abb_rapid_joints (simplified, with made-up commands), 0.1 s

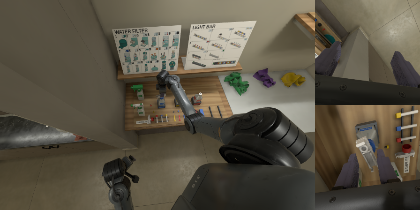R joints 16 8 29 75 -35 -93 -40, 485 -443 1081, 0 0 -100, -70 71 -1, 36. L joints -10 7 -31 120 3 -107 29, 310 91 1148, 0 0 -100, 0 100 0, 94. Torso joints 774. Base. Head -50 65. Camera 199 -47 1885, 28 -33 -90, -77 -64 0
T_ROB_R: MoveAbsJ [16.4,7.6,29.3,74.7,-35.1,-92.8,-39.7], v10, fine, tool0;
T_ROB_R: g_MoveTo 35.8;
T_ROB_L: MoveAbsJ [-10.4,7.1,-30.5,119.8,2.6,-107.2,28.8], v10, fine, tool0;
T_ROB_L: g_MoveTo 94.0;
Set_torso [773.9];
Set_base [0.0,0.0,0.0];
Set_head [-50.0,64.5];

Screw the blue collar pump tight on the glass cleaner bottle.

T_ROB_R: MoveAbsJ [16.7,9.2,28.3,70.7,-38.3,-89.9,-44.4], v200, fine, tool0;
Set_base [0.0,-0.1,0.0];
